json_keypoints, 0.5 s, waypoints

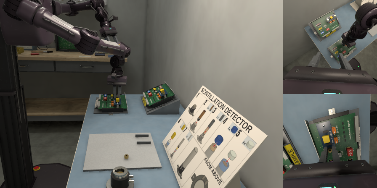R 483 20 867, 0 -1 -100, -99 16 0, 14. L 469 211 1139, 38 -33 -87, -65 -76 0, 60. Base. Camera 439 -1279 1321, 14 94 -32, 99 -13 4
{"right": {"points": [483.2, 20.4, 986.6, 500.1, 17.1, 866.7, 466.8, 22.4, 866.6]}, "left": {"points": [423.4, 249.9, 1242.9, 443.0, 180.6, 1139.0, 494.8, 241.0, 1139.0]}, "base": [0.0, 0.0, 0.000]}

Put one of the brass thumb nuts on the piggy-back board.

{"right": {"points": [482.2, 21.1, 985.7, 485.5, 11.9, 865.7, 478.8, 30.8, 865.7]}, "left": {"points": [423.5, 249.7, 1242.9, 443.1, 180.4, 1139.0, 494.9, 240.8, 1139.0]}}
